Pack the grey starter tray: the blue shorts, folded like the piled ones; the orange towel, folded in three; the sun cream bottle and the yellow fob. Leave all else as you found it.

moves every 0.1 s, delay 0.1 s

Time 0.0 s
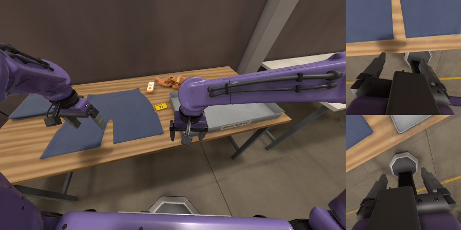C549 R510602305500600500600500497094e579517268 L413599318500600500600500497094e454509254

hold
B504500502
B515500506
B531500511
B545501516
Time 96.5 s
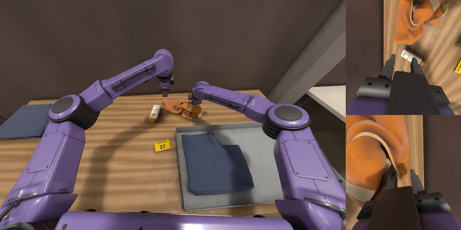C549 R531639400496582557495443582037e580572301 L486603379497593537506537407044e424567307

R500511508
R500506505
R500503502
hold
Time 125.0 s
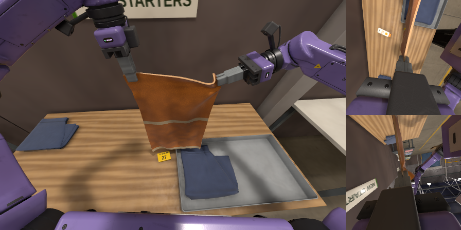C549 R532554330408538494507500400003e619546258 L468550325509600501506501400003e401534283

hold
hold
L500500500
hold
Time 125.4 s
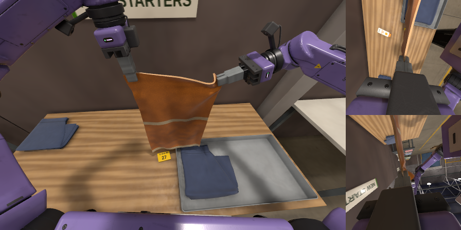C549 R532554330408538494507500400003e619546258 L468550325509600501506501400003e401534283

hold
hold
hold
hold
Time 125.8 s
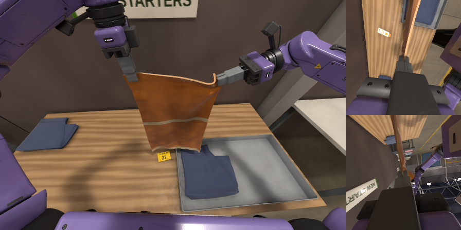C549 R532554330408538494507500400003e619546258 L468550325509600501506501400003e401534283

hold
hold
hold
hold
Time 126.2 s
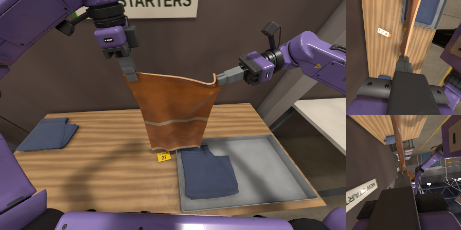C549 R532554330408538494507500400003e619546258 L468550325509600501506501400003e401534283

hold
hold
hold
hold
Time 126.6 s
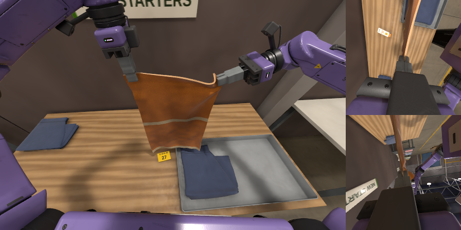C549 R532554330408538494507500400003e619546258 L468550325509600501506501400003e401534283

hold
hold
hold
hold
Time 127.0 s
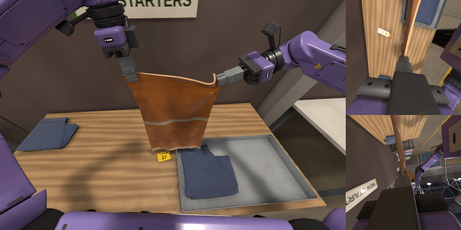C549 R532554330408538494507500400003e619546258 L468550325509600501506501400003e401534283

hold
hold
hold
hold
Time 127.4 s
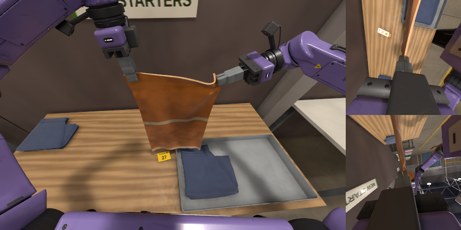C549 R532554330408538494507500400003e619546258 L468550325509600501506501400003e401534283

hold
hold
hold
hold
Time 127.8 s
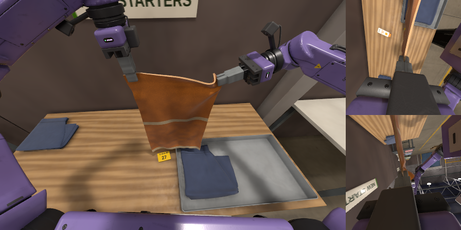C549 R532554330408538494507500400003e619546258 L468550325509600501506501400003e401534283

hold
hold
hold
hold
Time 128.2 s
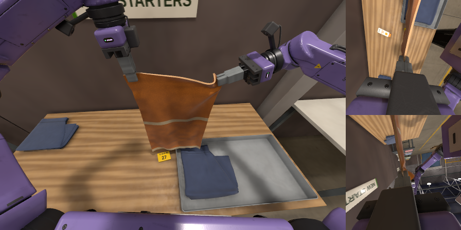C549 R532554330408538494507500400003e619546258 L468550325509600501506501400003e401534283

hold
hold
hold
hold
R500497495 L500498496500501500500
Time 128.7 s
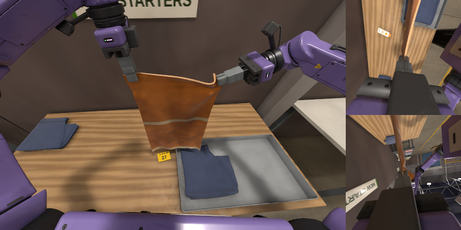C549 R532554330408538494507500400003e619546258 L468550325509600501506501400003e401534283

R500495489500501500500 L500495493
R501492481500502500500e510510486 L500492487500502500500
R501490475500503500500e512512481 L501489483500503500500
R502488472500504500500 L501487480500504500500
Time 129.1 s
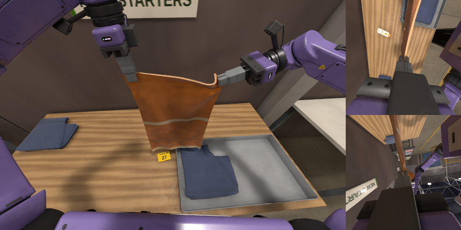C549 R532553328407537495506500400003e621547256 L468549324509600501505501400003e400533282

R502487471500504500500 L501487479500504500500
R502487471500504500500 L500487479500504500500
R501488471500503500500 L500488480500504500500
R501490475499503500500e509516486 L500489483
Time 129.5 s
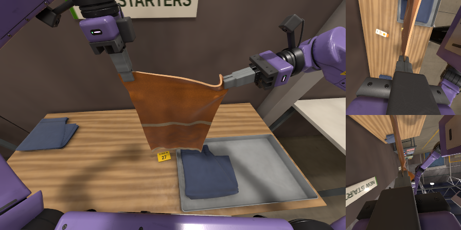C549 R533549318407537499501501400003e624551249 L468545317509600501501501400003e400530279

R501492481e507515491 L501491487499502500500
R501495489
R500498495500501500500 L500498497
R500499499
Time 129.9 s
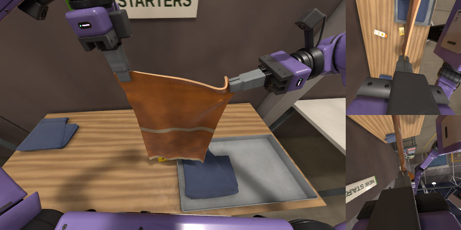C549 R533546311407537502498500400003e627556245 L468542312509600500498500400003e399528277

L499500500
hold
hold
hold
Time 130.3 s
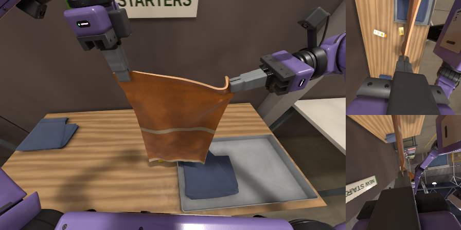C549 R533546310407537502498500400003e627557244 L468542312509600500498500400003e399528276

hold
hold
B499500503
B498500510
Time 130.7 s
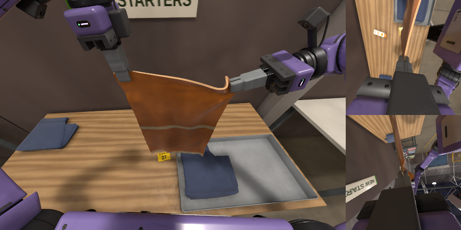C549 R533546310407537502498500400003e627557244 L468542312509600500498500400003e399528276

B496500519
B494500528
B492500536
B490500544
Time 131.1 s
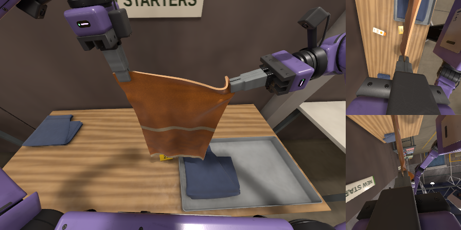C549 R533546310407537502498500400003e627556244 L468542312509600500497500400003e399528276

R498500500 L498499499 B488499550
B487499557
R499500499500499500500 B485499564
L499500499 B484499570
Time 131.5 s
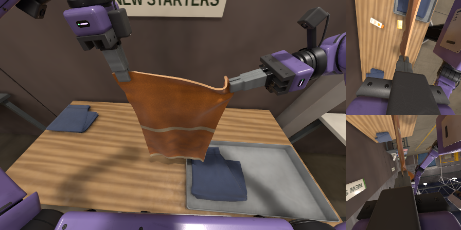C549 R533546311407537503497500400003e627556244 L468541312509600500497500400003e399528276

B482499576
B482498582
B480498586
L499499499 B480498590
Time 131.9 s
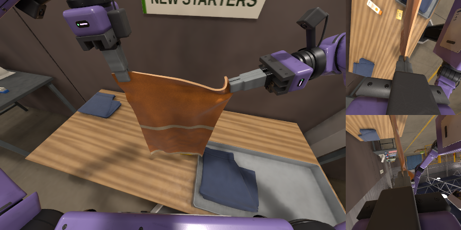C549 R533546311407537502498500400003e627556244 L468542312509600500497500400003e399528276

B479498592
R500499499 B479498594
B478498595
B477498596
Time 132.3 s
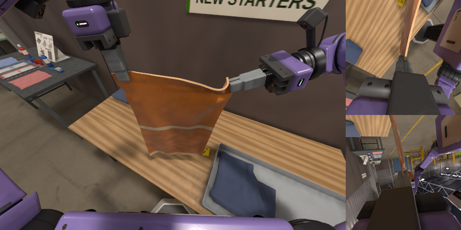C549 R533546311407537502498500400003e627556245 L468541312509600500497500400003e399528276

B477497597
R500500499 B478497596
B479497594
B479498589
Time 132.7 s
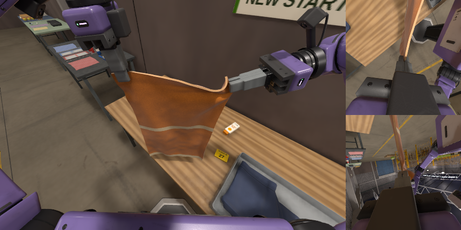C549 R533546311407537502498500400003e627556245 L468541312509600500497500400003e399528276

B479498586
B480498583
B481498579
B483498574
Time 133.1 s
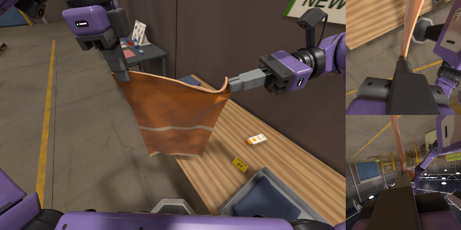C549 R533546311407537502498500400003e627556245 L468541312509600500497500400003e399528276

B484498568
B485498562
R502500500 B486498555
B488499548
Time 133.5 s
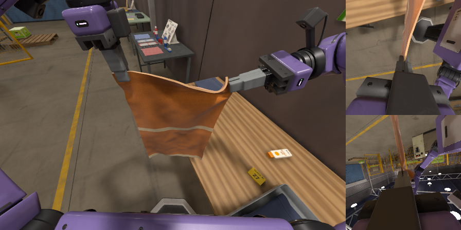C549 R533546311407537502498500400003e627556247 L468541312509600500497500400003e398528273

B490499541
L502500500 B492499534
B494499528
B495499520
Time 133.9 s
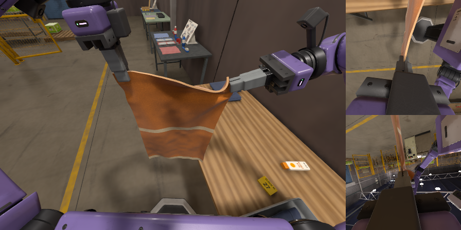C549 R533546311407537502498500400003e627556245 L468541312509600500497500400003e399528276

R501500500 L501500501 B497499512
B498499505
B494499501
B485499500
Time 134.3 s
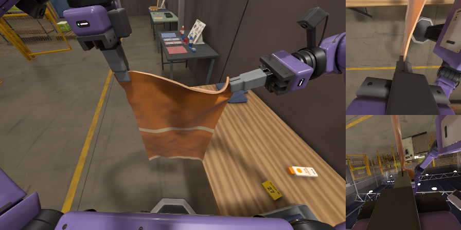C549 R533546311407537502498500400003e627556245 L468541312509600500497500400003e400528276

B474499499
L499498495501500500500 B465499497
B455500495
B447500495
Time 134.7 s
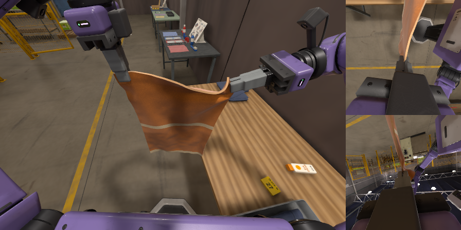C549 R533546310407537502498500400003e627556243 L468542312509600499497500400003e399528275

B440500496
B435500498
B430500497
B427500498
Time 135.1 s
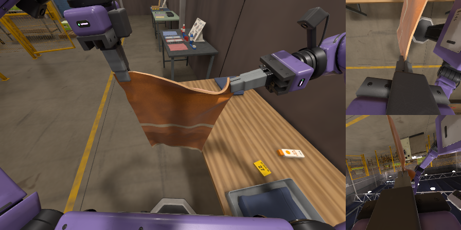C549 R533546310407537502498500400003e627556244 L468542312509600500497500400003e399528276

B425500498
B425500498
B426501498
B429501498
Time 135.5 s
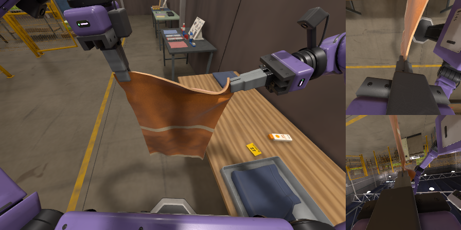C549 R533546311407537502498500400003e627556245 L468541312509600500497501400003e400528276

B433501499
B439501501
B446500501
B454500502
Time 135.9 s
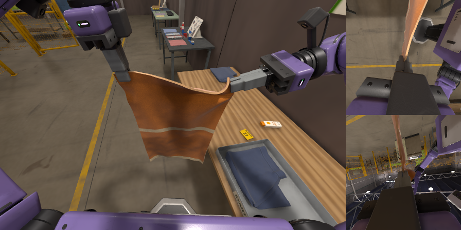C549 R533546311407537502498500400003e627556245 L468541312509600500497501400003e399528277

B463500501
B472501500
B482501500
hold
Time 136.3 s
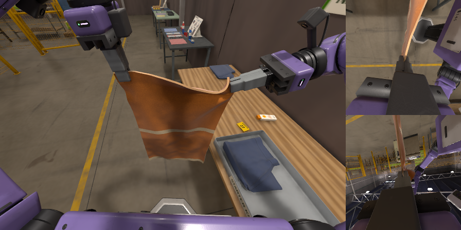C549 R533546311407537502498500400003e627556246 L468541312509600501497501400003e400528277

B498500498
B500500492
B500500482
B501500473
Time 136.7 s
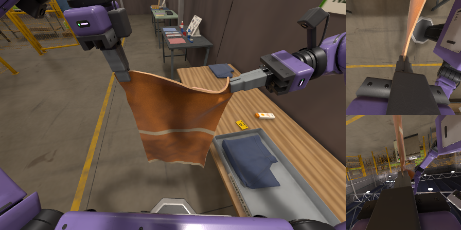C549 R533546311407537502498500400003e627556244 L468541312509600500497501400003e400528277

R502499497 L502499497 B500500464
B500500457
R502500500 B500500450
B500500443
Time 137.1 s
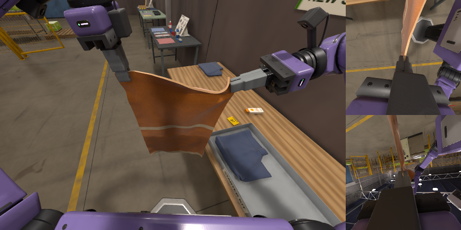C549 R533546311407537502498500400003e628556243 L468541312509600500497500400003e401528278

R501500500500501500500 L500500501500501500500 B500500437
B500500431
L502499499 B500501426
B500500421
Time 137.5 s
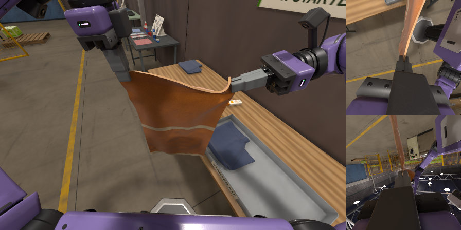C549 R533546310407537502498500400003e628557244 L468542312509600500497500400003e400528276

B500500418
B500500414
B500500412
B500500410
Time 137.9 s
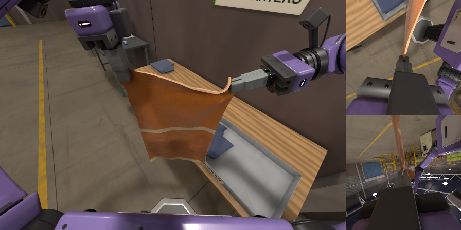C549 R533546310407537502498500400003e627557244 L469541312509600500497500400003e400528276

B500500409
B500500409
B500500409
B500500411
